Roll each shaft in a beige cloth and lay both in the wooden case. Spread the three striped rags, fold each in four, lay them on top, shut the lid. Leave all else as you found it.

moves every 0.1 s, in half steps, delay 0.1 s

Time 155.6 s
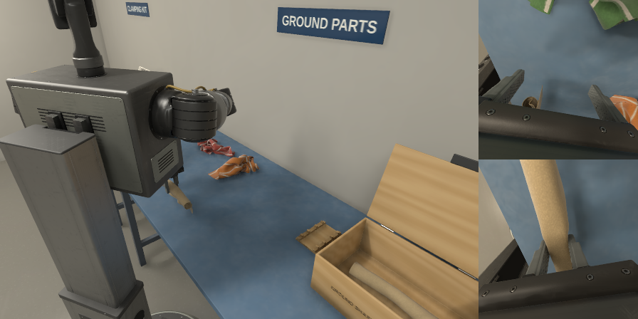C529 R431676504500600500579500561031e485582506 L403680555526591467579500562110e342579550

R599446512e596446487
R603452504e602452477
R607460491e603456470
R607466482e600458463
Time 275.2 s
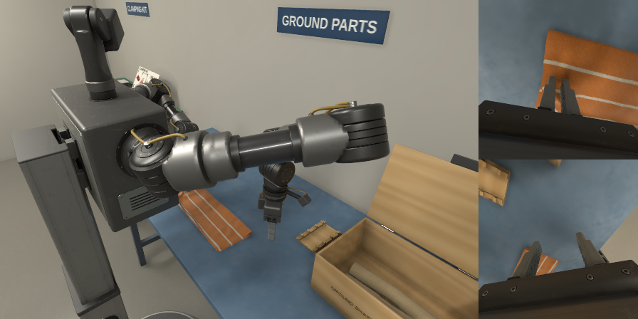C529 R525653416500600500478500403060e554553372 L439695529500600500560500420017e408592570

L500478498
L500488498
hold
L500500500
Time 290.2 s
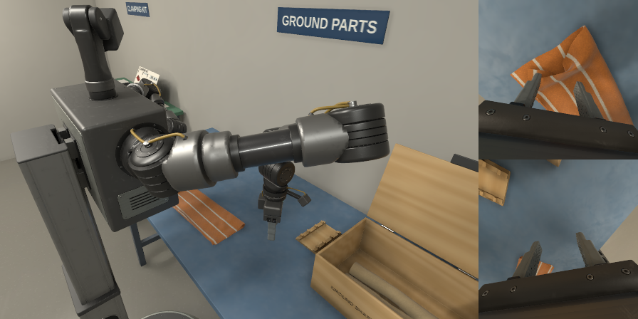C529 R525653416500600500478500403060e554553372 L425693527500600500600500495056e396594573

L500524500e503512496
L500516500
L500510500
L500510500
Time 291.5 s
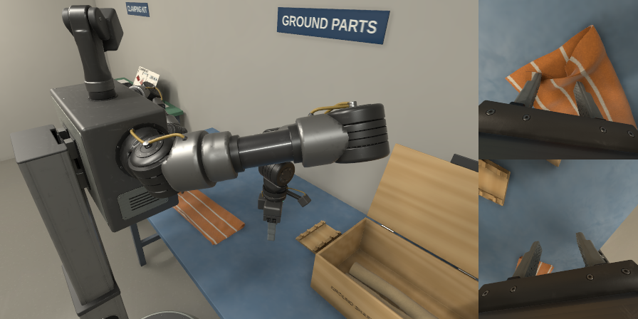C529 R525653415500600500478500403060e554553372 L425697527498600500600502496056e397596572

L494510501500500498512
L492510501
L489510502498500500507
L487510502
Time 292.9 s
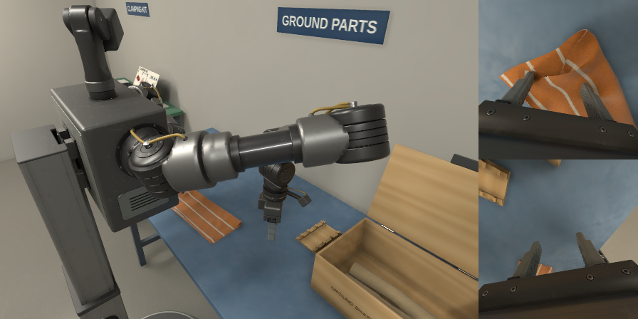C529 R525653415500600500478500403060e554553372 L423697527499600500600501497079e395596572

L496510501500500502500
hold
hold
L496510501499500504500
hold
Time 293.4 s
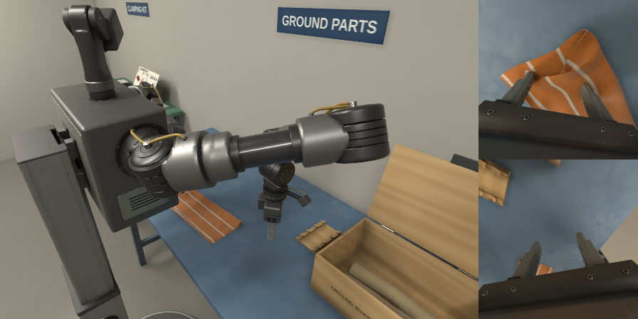C529 R525653415500600500478500403060e554553372 L423697527499600500600501497079e395596572

L496510501501500504500
hold
hold
L492510501499500504506
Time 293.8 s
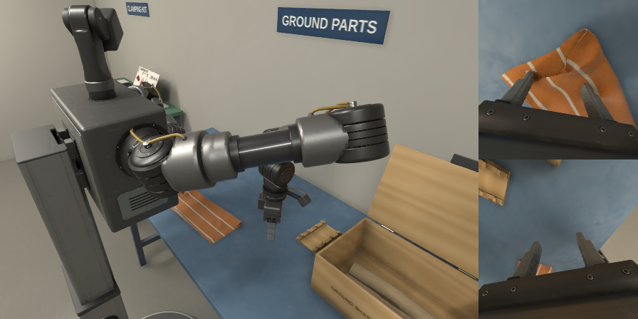C529 R525653415500600500478500403060e554553372 L423697527498600501600502497080e395596572

L489510502499500504512
L487510502
L489510502499500504510
L487510502
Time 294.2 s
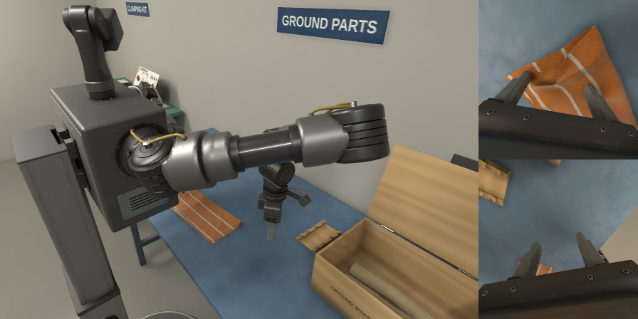C529 R525653415500600500478500403060e554553372 L422697527499600500600501497092e394596572

L489510502499500506506
L486510501
L487510502
hold
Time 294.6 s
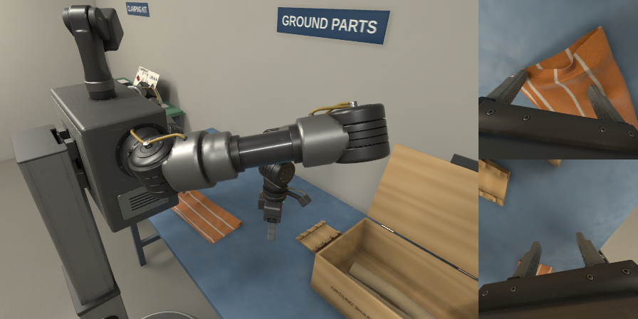C529 R525653415500600500478500403060e554553372 L420697527499600500600501497104e392596573

hold
L492510501501500506500
hold
hold
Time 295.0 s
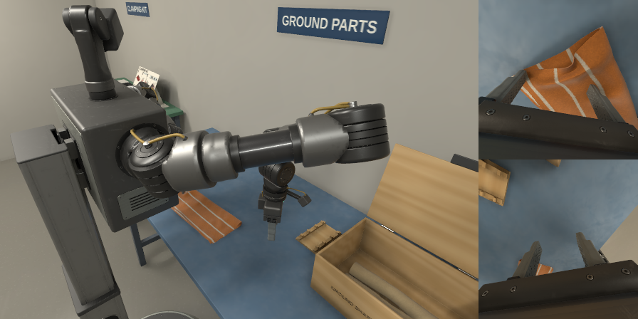C529 R525653415500600500478500403060e554553372 L420697527499600500600501497104e392597573

L493498503
L493486503499502506497
L498476502499502504496
L500470500500506502500
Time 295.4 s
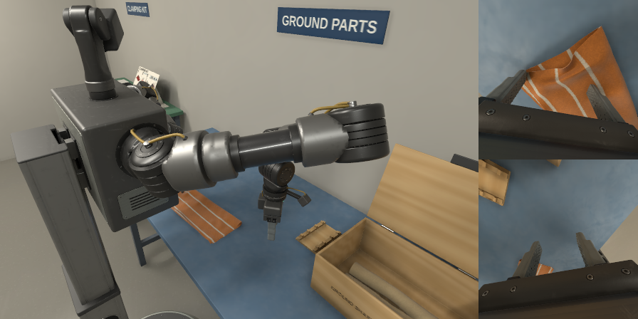C529 R525653416500600500478500403060e554553372 L419696528497600500600503496104e392596573

L506474503500518500495
L509482506500530500488
L511486508500538498500
L511486508500540498492e505482505
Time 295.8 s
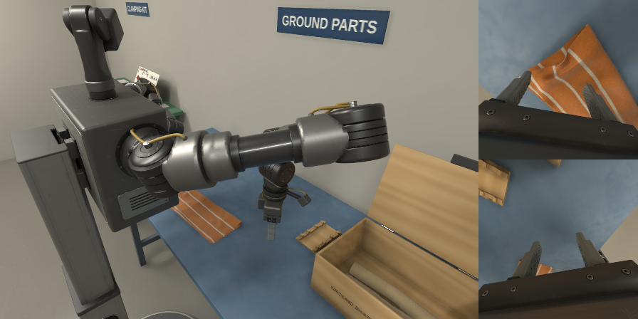C529 R525653415500600500478500403060e554553372 L420691528497600500598503482088e393592573

L510486510500538498500
L511486508498538500493
L511488506498538500500
L511488508498538498492
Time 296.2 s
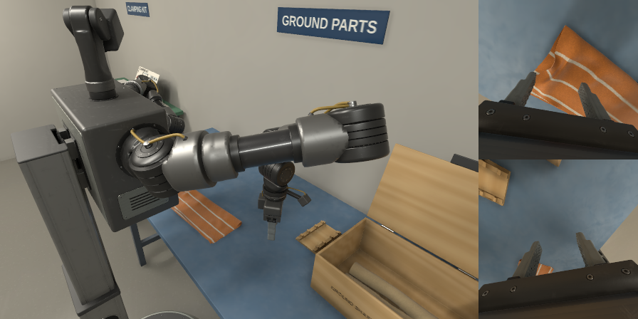C529 R525653416500600500478500403060e554553372 L422688530498600500590502457073e394589574

L511486508500538498500
L510486510500538498493
L511486508500540498500
L509488508498536500500
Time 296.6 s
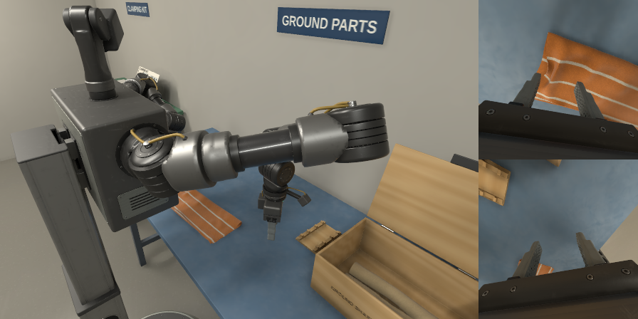C529 R525653416500600500478500403060e554553372 L425686532500600501576501434058e393587574

L506492503498524500500
hold
hold
L500500500
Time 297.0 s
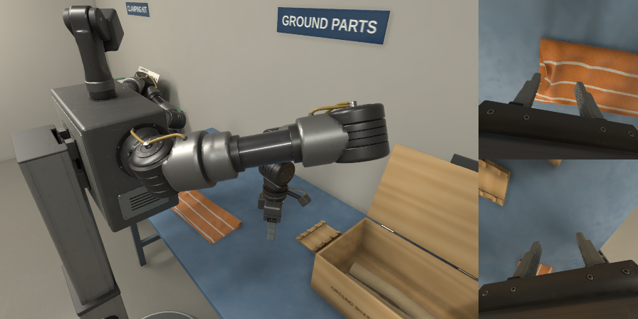C529 R525653416500600500478500403060e554553372 L426684532500600500565500424058e392586575

hold
L498506500500500500497
L494516499502500500497
L488526498
L487532496500502500500e494518499
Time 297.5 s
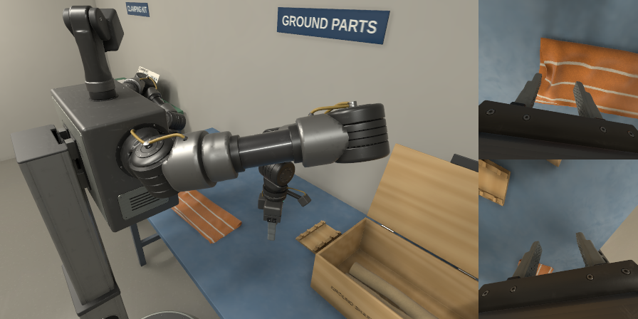C529 R525653416500600500478500403060e554553372 L425686532500600500565500424055e392587575

L485536495500502500497
L489534496
L491532496
L496528499
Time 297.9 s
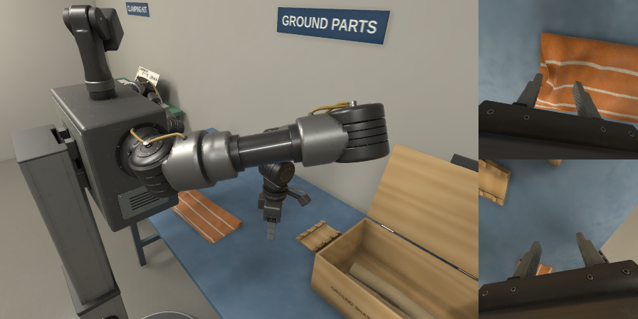C529 R525653416500600500478500403060e554553372 L423693531500600501565501424052e392591574

L498524500
L500518500
L500512500
L500508500
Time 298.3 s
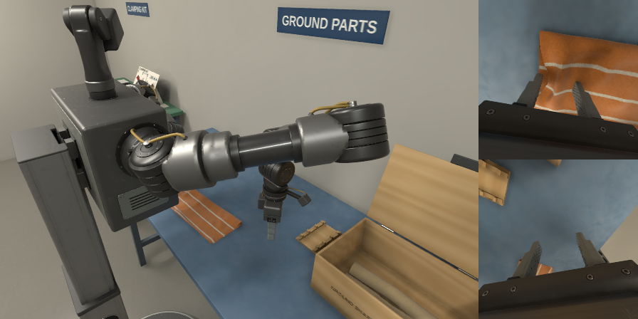C529 R525653416500600500478500403060e554553372 L422697531500600500565501424052e391595573

hold
L500506500500500500500
hold
hold
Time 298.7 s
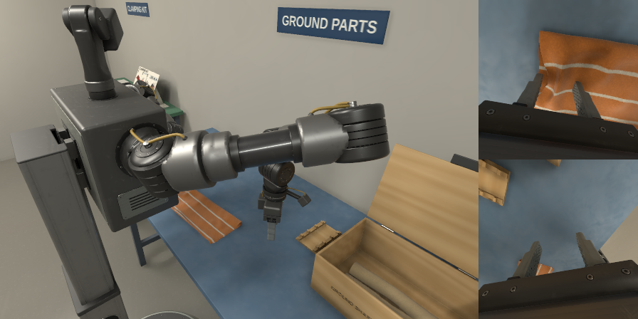C529 R525653415500600500478500403060e554553372 L422698531500600500565500424052e390595573

hold
L500506500500500500495
hold
hold
hold
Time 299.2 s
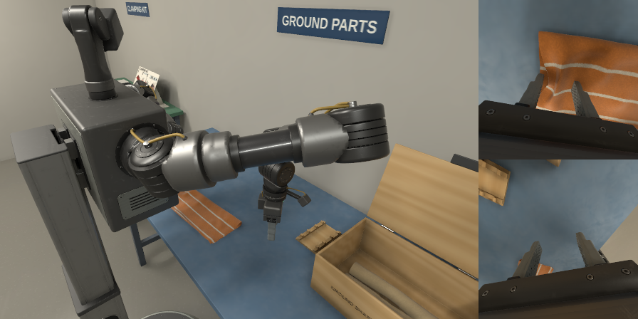C529 R525653415500600500478500403060e554553372 L422698531501600500565499424047e390595573

hold
hold
L500506502500500502497
hold
hold
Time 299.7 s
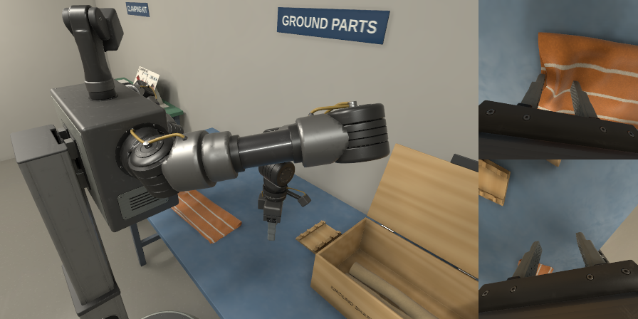C529 R525653415500600500478500403060e554553372 L422698531500600500565500424044e390595573

L498506502502500500500
L498506502502500500495
hold
hold
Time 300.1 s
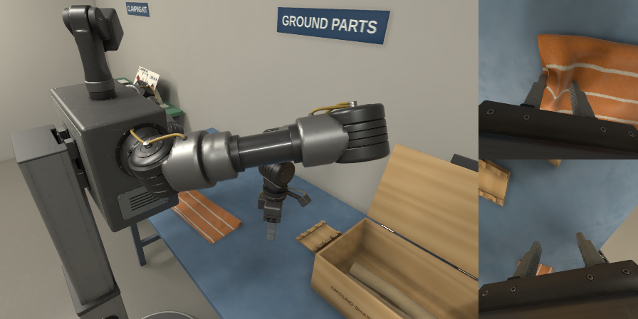C529 R525653415500600500478500403060e554553372 L422698531500600500565500424040e390595573

hold
L498506502500500500496
hold
hold
hold
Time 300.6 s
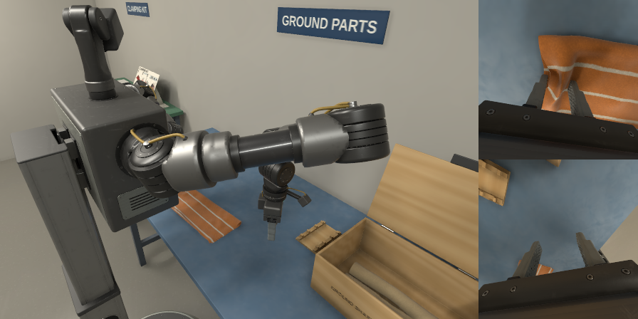C529 R525653415500600500478500403060e554553372 L422698531501600500565499424036e390595573

L500506502502500502496
hold
hold
hold
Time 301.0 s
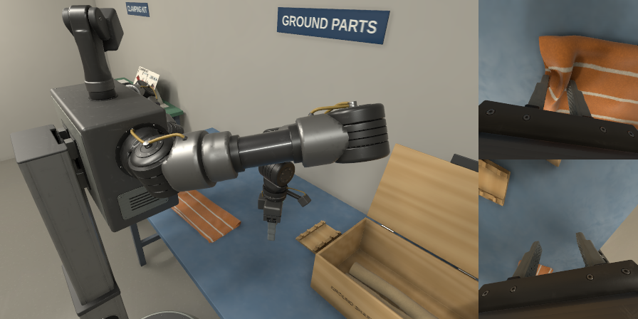C529 R525653415500600500478500403060e554553372 L422698531500600500565500424032e390595573

L498506502500500500496
hold
hold
hold
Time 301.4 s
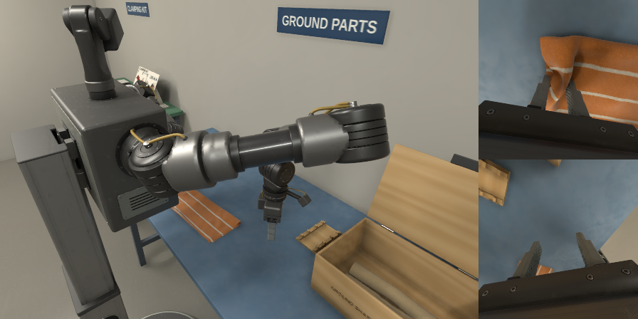C529 R525653415500600500478500403060e554553372 L422698531501600500565499424028e390595573

L498506502502500502496
hold
hold
L498506502500500500500
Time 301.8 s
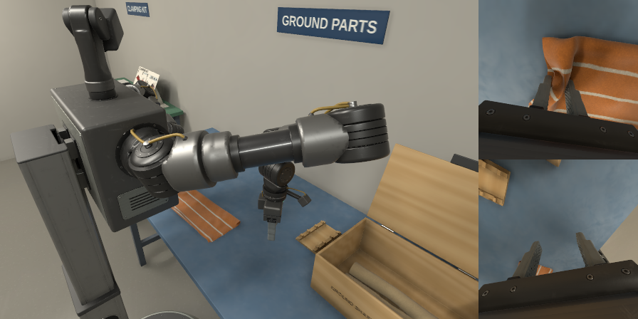C529 R525653415500600500478500403060e554553372 L422698531500600500565500424024e391595573

L498506502500500500496
hold
hold
hold
L498506502500500502496
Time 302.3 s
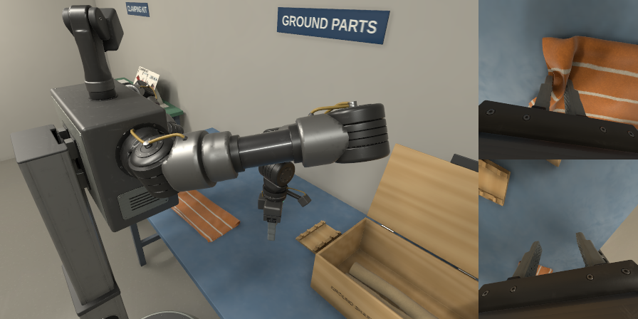C529 R525653415500600500478500403060e554553372 L422698531500600500565500424020e390595573

hold
hold
L498506502502500500500
L498506502502500500496
hold
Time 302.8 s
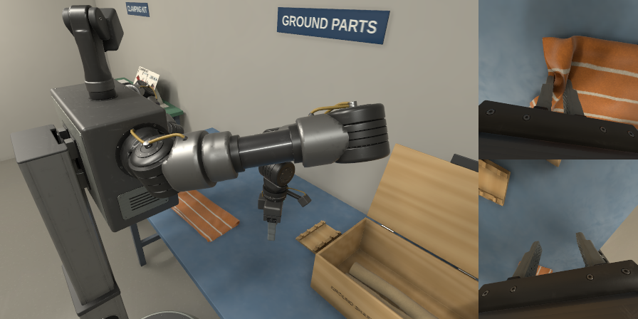C529 R525653415500600500478500403060e554553372 L422698531500600500565500424017e390595573

hold
hold
L497506504500500500493
L497506504500500500493
L498508502
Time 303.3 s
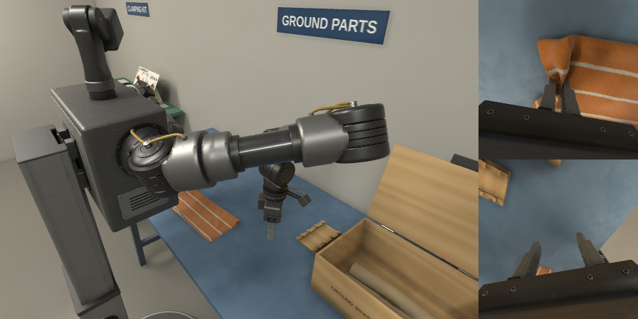C529 R525653415500600500478500403060e554553372 L422697531500600500565500424008e390595573

L498506502500500502495
hold
hold
hold
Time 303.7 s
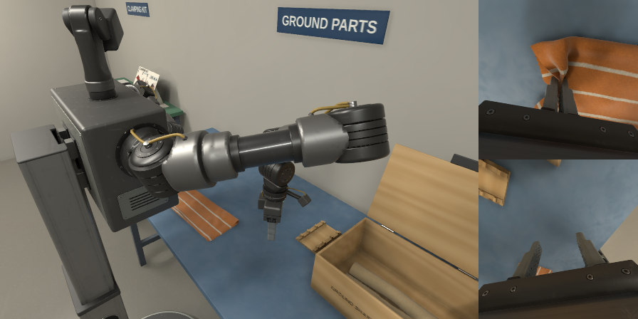C529 R525653415500600500478500403060e554553372 L422698531500600500565500424004e390595573

hold
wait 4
L499498506
L498488512
L498480514
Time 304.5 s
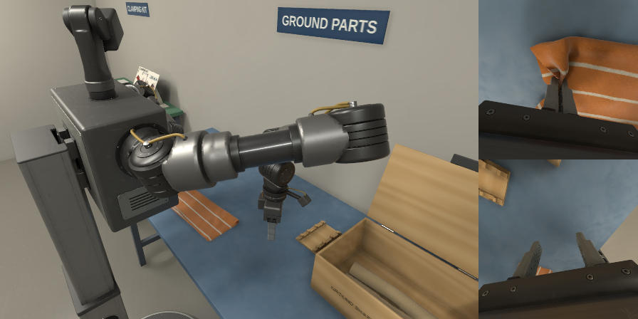C529 R525653415500600500478500403060e554553372 L422697531500600500565500424004e390595573

L498474514
L497474516
L494478521500502500500
L493482527
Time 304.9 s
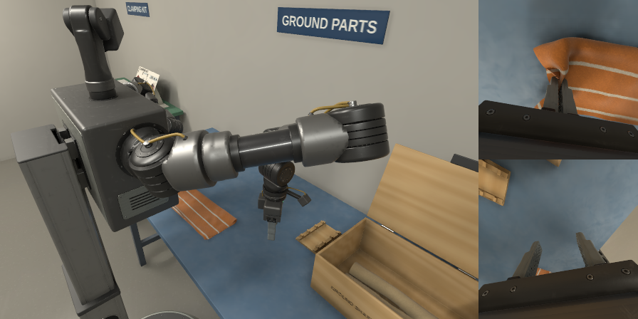C529 R525653416500600500478500403060e554553372 L422693534500600500565500424004e387591574

L492488531500502500500
L492488533500502500500
L492490533502504500500
L492488533e479480502
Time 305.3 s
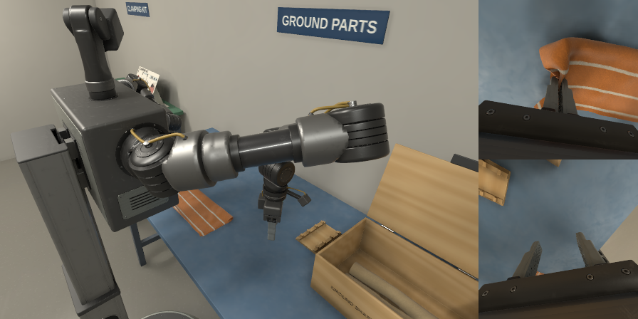C529 R525653416500600500478500403060e554553372 L420690540500600500563500423004e381588575

L493490529500502500500
L495494519500502500500
hold
hold
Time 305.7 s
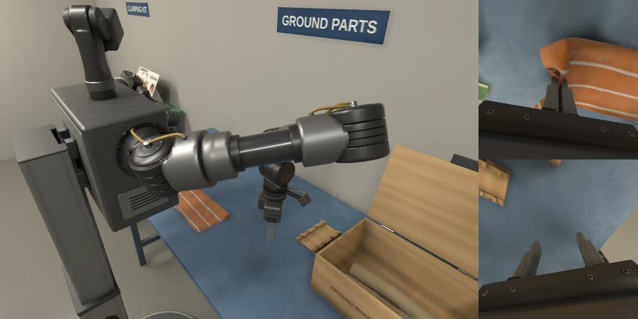C529 R525653416500600500478500403060e554553372 L419688546500600500562500421004e377585575

hold
hold
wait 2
L502500498
hold
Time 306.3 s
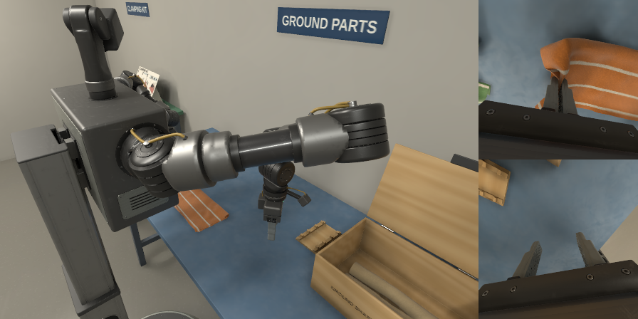C529 R525653416500600500478500403060e554553372 L419688546500600500562500421004e377585575

hold
hold
L500498500
L508492491502500500500
L515484482504500503500
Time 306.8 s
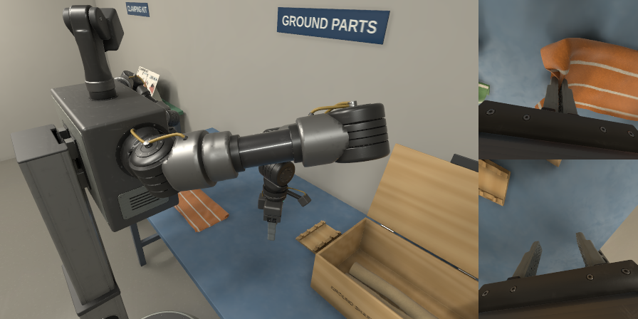C529 R525653416500600500478500403060e554553372 L419688546500600500562500421004e378585575

L523478474
L528476470505500505500
L529472464505500505500
L529468463507500505500
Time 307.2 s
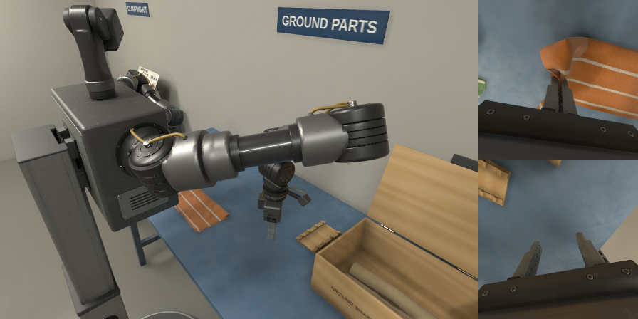C529 R525653416500600500478500403060e554553372 L423684541498600503562503421004e386584575

L529464461507500505500
L532464457507500507500
L536462456507500507500e612462473
L537464452507500507500e622450463
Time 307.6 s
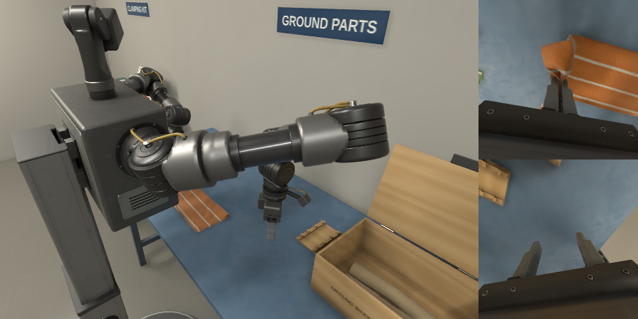C529 R525653416500600500478500403060e554553372 L429678534495600507561509422004e404580573

Re500500498 L537470452509500508500e623454451
L537478450509500508500e618468442
L540482448511500508500e623466426
L540488448511500508500e616468419
